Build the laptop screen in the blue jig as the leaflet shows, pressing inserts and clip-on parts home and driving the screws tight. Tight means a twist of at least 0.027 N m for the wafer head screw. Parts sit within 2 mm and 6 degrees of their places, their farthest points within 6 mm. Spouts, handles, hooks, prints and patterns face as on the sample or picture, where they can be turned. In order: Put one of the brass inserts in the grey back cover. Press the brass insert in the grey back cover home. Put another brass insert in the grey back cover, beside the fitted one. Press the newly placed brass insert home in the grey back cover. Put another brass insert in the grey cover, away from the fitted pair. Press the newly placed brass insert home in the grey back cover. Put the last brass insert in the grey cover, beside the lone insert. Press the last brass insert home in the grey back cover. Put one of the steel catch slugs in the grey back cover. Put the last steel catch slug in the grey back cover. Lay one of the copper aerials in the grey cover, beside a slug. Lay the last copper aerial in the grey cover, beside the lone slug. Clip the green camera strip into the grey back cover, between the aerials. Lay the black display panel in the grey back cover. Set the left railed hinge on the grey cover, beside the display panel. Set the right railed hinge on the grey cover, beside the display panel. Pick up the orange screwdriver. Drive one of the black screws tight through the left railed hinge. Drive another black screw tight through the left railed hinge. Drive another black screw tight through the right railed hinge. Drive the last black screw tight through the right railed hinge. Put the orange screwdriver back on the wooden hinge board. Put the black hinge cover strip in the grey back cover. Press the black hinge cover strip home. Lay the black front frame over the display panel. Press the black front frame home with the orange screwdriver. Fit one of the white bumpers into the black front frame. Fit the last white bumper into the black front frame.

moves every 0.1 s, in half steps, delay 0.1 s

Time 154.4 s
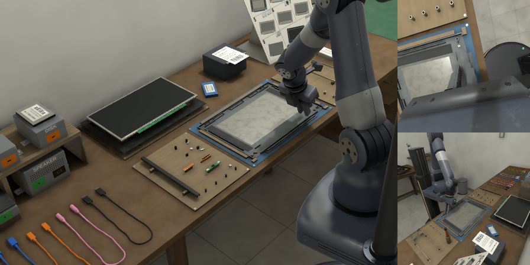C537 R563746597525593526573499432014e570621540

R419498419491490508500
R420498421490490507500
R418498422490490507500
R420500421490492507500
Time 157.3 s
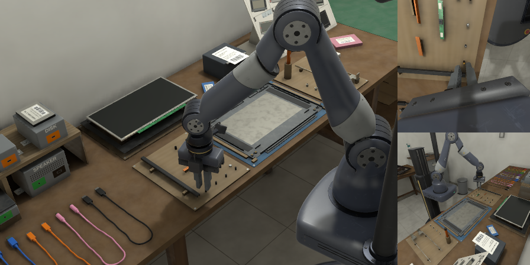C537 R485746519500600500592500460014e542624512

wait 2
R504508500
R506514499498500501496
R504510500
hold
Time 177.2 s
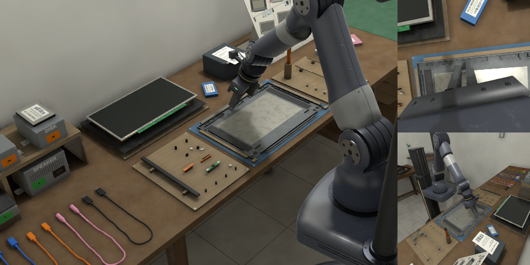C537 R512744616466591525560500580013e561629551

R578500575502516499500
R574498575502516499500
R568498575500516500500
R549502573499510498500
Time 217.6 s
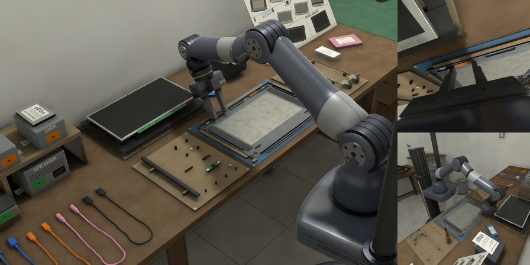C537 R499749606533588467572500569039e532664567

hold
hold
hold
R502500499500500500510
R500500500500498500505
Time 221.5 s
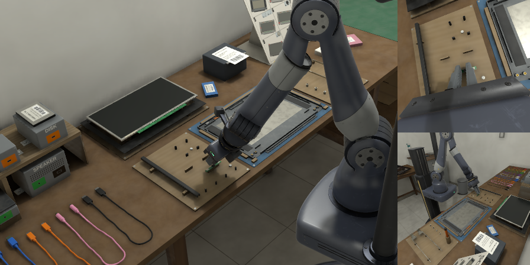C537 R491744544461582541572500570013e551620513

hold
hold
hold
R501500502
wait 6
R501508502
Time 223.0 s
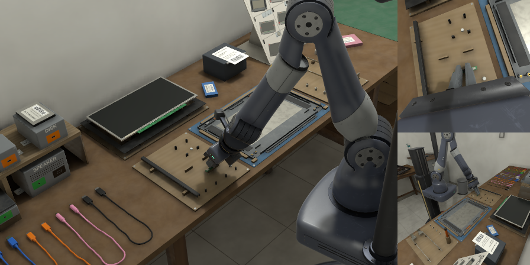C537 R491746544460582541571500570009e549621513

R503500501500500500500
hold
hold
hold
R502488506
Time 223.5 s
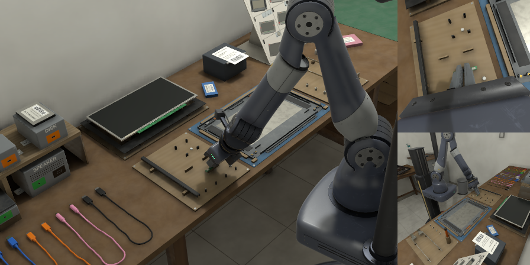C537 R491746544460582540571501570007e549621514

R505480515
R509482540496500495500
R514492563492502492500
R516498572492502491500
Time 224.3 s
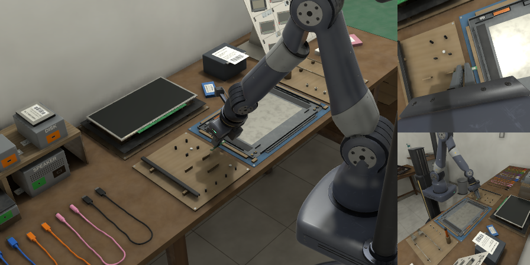C537 R495744566467588534572500570007e554620523

R517498584489500490500
R520500592489500490500
R522500595489500490500
R524500596489500490500
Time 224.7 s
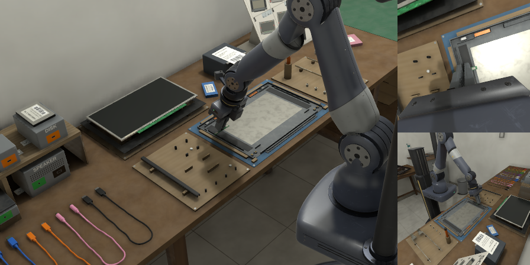C537 R499743585474593526572500569007e554623533

R529498597499500498500
R534498594513500510500
R537498591521500517500
R538498588522500521500
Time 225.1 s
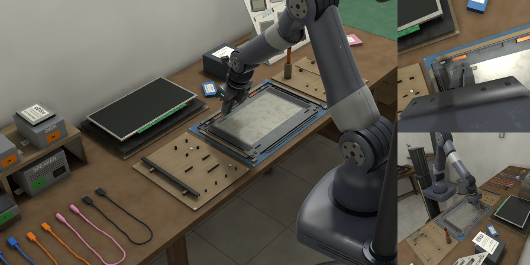C537 R505744606472592528572500569007e556627544

R535500576521500519500
R529504562518500516500
R519510540512500508500
R511516519
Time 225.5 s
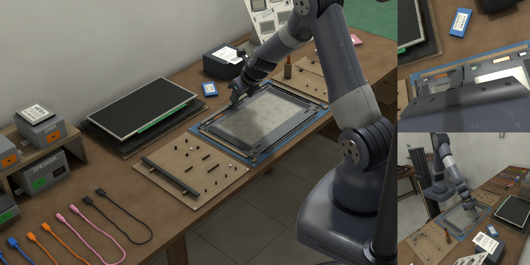C537 R511744622461583540572501569007e560629551

R502512506
R500502500501500502500
R501500497
hold
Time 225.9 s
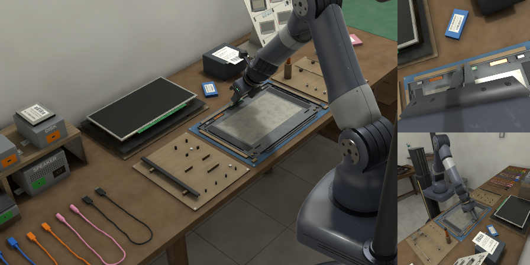C537 R512746624461582541572500569007e560631554

hold
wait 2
R499498498
R498498496
hold
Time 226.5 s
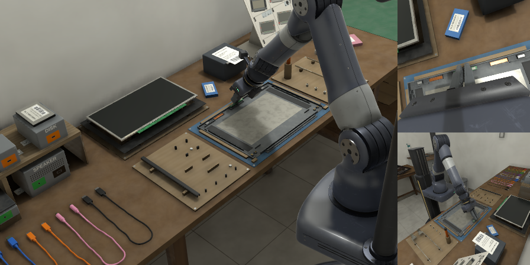C537 R512747623461582541572500569007e560631554

hold
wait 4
R502504499
R502512499
R502512499
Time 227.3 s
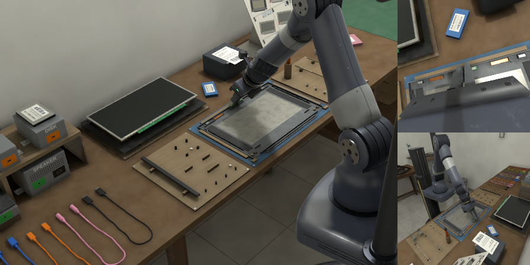C537 R512747623460582541572500569007e560631554

R502508499
hold
hold
R501504497
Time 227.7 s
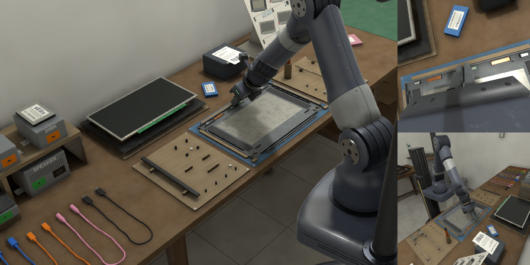C537 R512749623460582541572500569007e560632555

R501506497
R501510497
R501512497
hold
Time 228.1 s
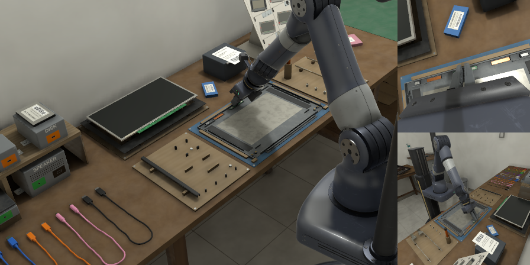C537 R512749623460582542572500569007e559632555

hold
R501510497
hold
hold
R501512497
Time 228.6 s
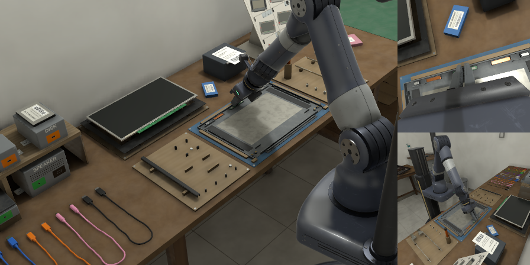C537 R512749623460582542572500569007e559632556

R501514497
R501514497
hold
hold
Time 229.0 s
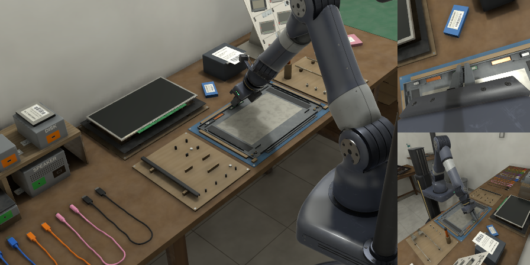C537 R512750623460581542572500569007e559633556

R501510497
R501506497
R501502497
R502498499499500498504
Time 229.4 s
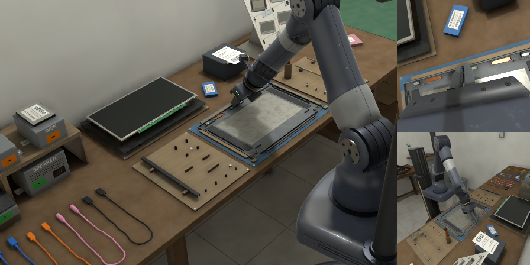C537 R512750623460582542572500569007e559633556

hold
hold
hold
hold
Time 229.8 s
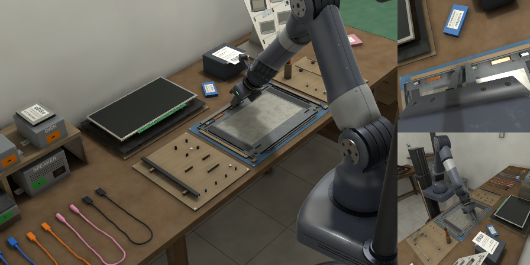C537 R512749623461582542572500569011e559632556

hold
R499488498
R501476497500500500517
R503466488
R508464477
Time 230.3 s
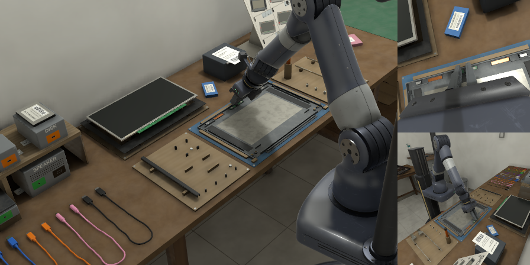C537 R512747623461582542572500569018e560631554

R505468476
R504480483
R502492490
hold
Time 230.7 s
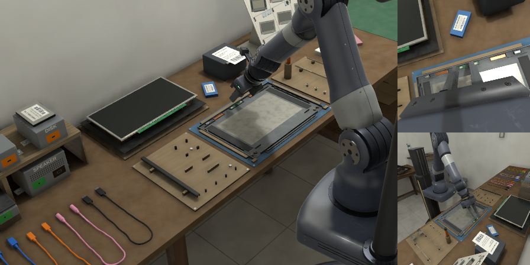C537 R513741619461582542572500569028e562627548

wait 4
R503498501
hold
hold
R500500500
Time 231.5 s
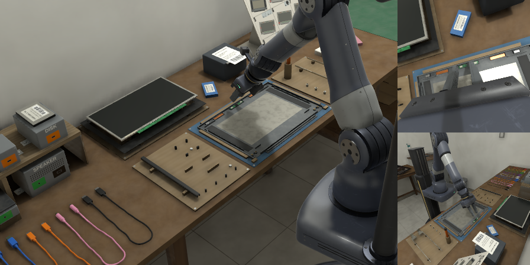C537 R513741619461582542572500569028e563626548

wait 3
R496500500499504503500
R487500499498510505500
R480502498498516510500
R473502499497522512500
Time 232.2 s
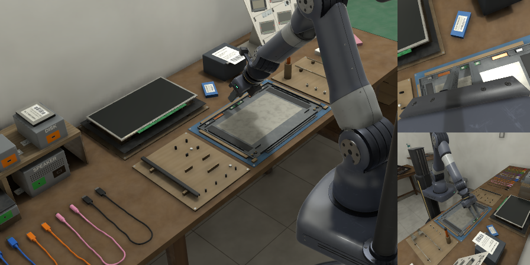C537 R511741619461581543576502565028e562627548

R466502497497524514500
R459502496497528519500
R453502492495532524500
R446500491494536527500
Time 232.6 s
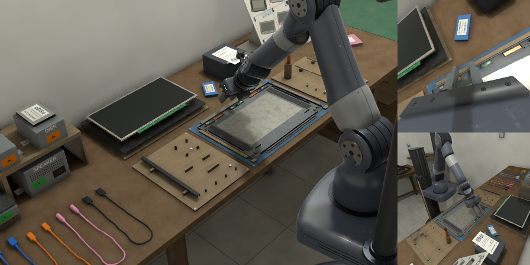C537 R503742618460578548586514549028e557628548

R442498488496536530500
R438498483495536533500
R434494478493536538500
R432492475492534543500
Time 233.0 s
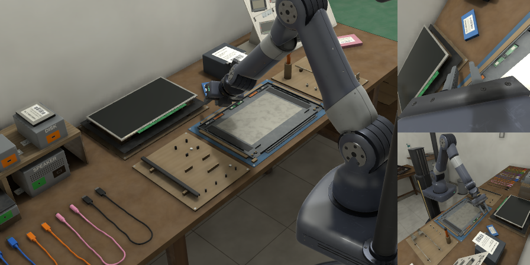C537 R490742615457571557590536523028e550631547

R433492470491532545500
R434492468489530546500
R437490466488528547500
R440488463487524545500
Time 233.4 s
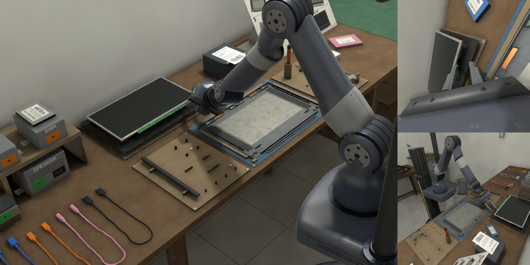C537 R475741608450560563576565499028e542634543

R444488461488520542500
R448490461488518542500
R454490463487516540500
R462490468488512533500
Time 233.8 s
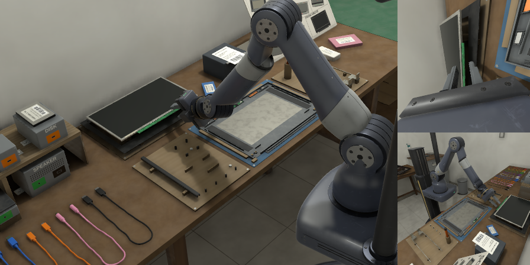C537 R463739600442549566550585481028e535637539

R468490472490508528500
R476492475491506524500
R483494481492504517500
R491496489496502511500
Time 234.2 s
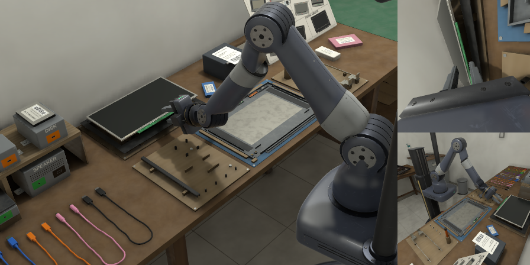C537 R457737594437542566531591472028e531638536

hold
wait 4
R502498499
hold
hold
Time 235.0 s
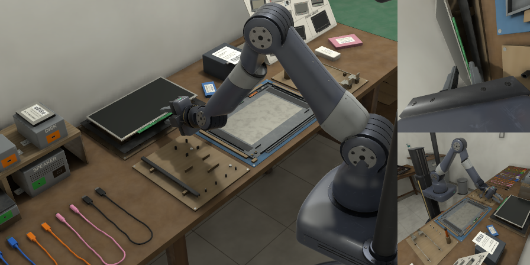C537 R456737593437541566528591471028e530639535

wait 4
R496502506
R489508516
R485510520
R483508521
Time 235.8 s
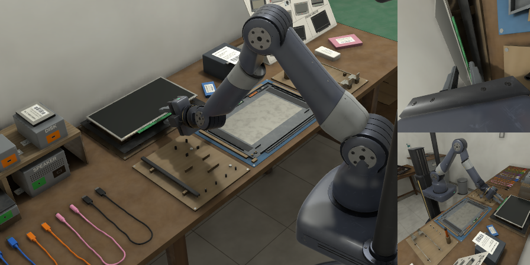C537 R454738594437541566528591471028e529640536

R482510519
R484510518
R490506513
R495502509
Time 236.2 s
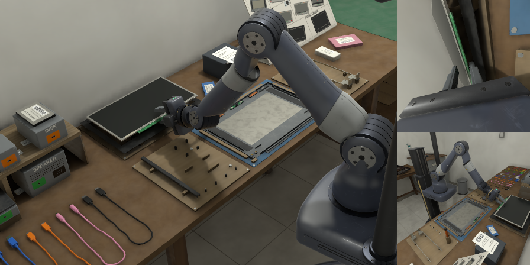C537 R450740599437541566528591471028e526644539

R497496503
R501494502
R502490499503500501500
R503486501507500506500
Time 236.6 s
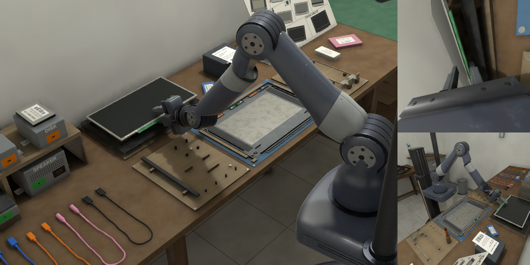C537 R449740600437541566528591471029e526645540

R503478501512500512500
R502474499519500518500
R502474499519500518500
R502480499514500513500
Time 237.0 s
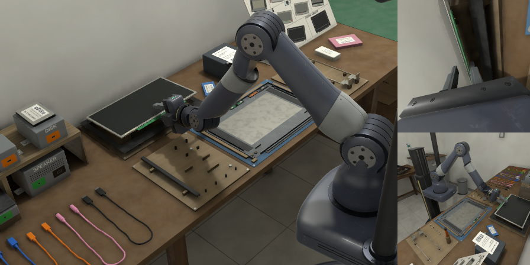C537 R449736600434530569521596479029e525645540

R502486499
hold
hold
R502498499501500502492
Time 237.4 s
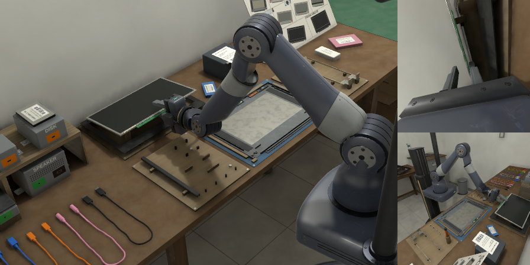C537 R449734600432521570515598485029e524647540

hold
R502498499500500500492
R502498499500500500492
R502498499500500500493
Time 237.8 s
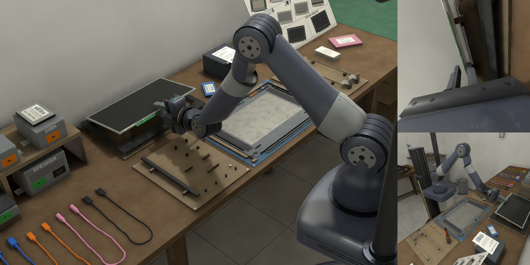C537 R449734600432521571515598485016e524647540

R502498499500500500495
R502498499500500500497
R502498499500500500497
hold
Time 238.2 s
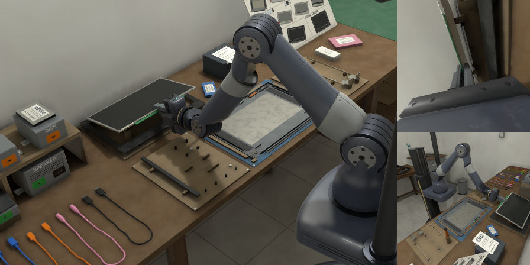C537 R449734600432520571514598486005e524647540

hold
hold
hold
R504484498501500502500
R506468498504500505500
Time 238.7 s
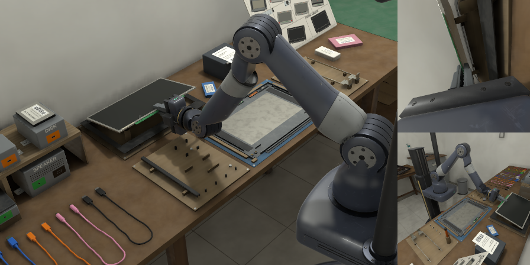C537 R449734600432520571514598486005e524647540

R511454491508500509500
R520454480511500510500
R538470462508500508500
R555488446
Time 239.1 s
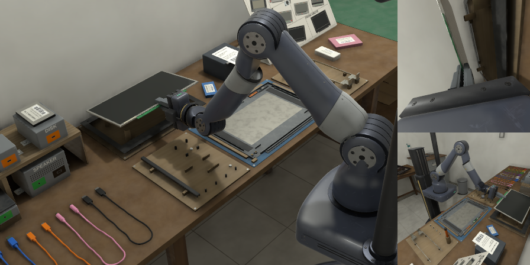C537 R452726596431514571510599490005e527643538

R568498436
R571500432
R572500430
R573498427
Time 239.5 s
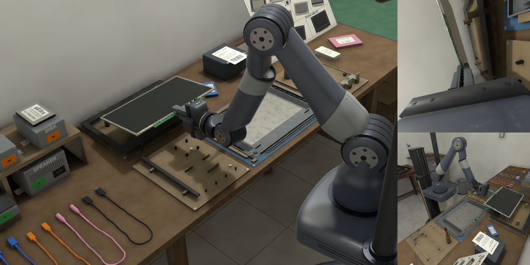C537 R467726582431513571509599490005e530637532

R574498429500500500500
R573500431
R581502441
R588502456
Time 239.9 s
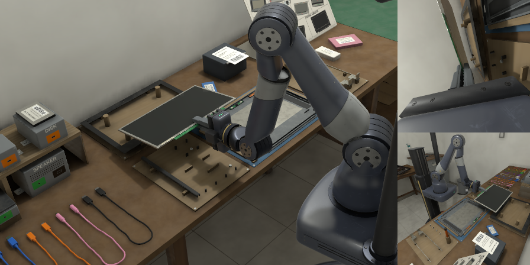C537 R483726567431514571510599490005e531634524

R593502484500500500500
R594504511
R592506541500502500500
R584506557500502500500
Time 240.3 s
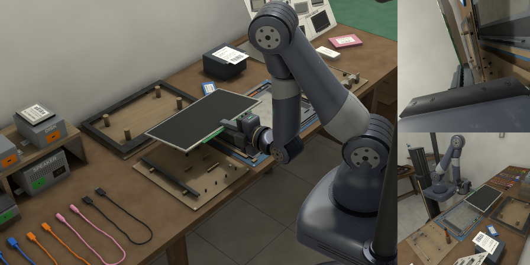C537 R502727566431515571511599489005e532634527

R581504565500502500500
R581504565500502500500
R576506559500502500500
R573508549499502498500
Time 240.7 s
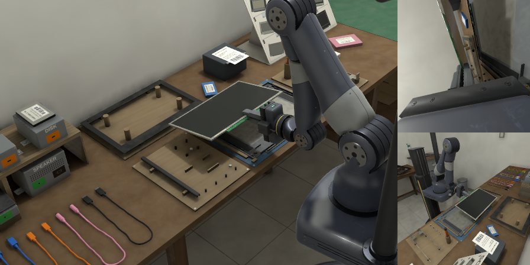C537 R519729579431517570512599488005e545636551

R571510539499502498500
R571512528497502499500
R568516521497502497500
R565516515497502497500
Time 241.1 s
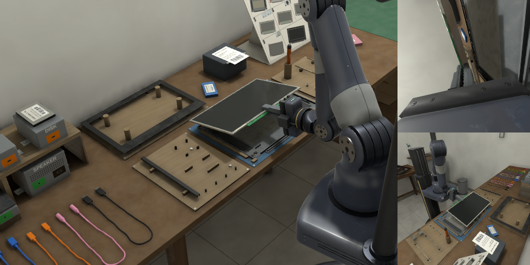C537 R534732587432521570514598485005e566638565

R552512510497502499500
R535508506499502498500
R517502504
hold
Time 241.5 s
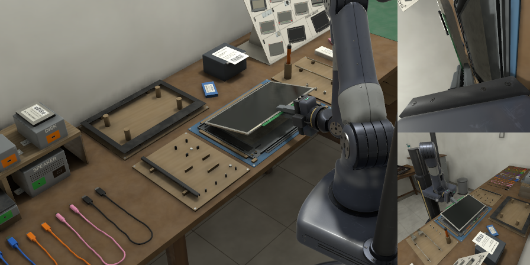C537 R544735589433524570516597482005e581639570

hold
R500498500501498502500
hold
hold
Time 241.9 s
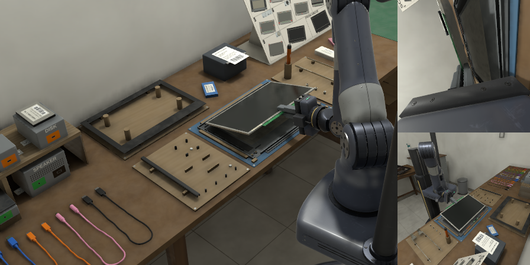C537 R544735589433524570516597482005e583638569

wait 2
R499498498
hold
R499496498
hold
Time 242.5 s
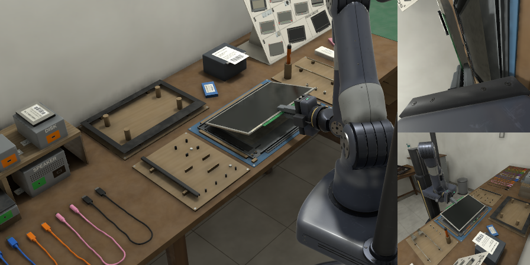C537 R544735589433524570517597482005e583639569

hold
R500498500
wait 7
R499506503
R495514504
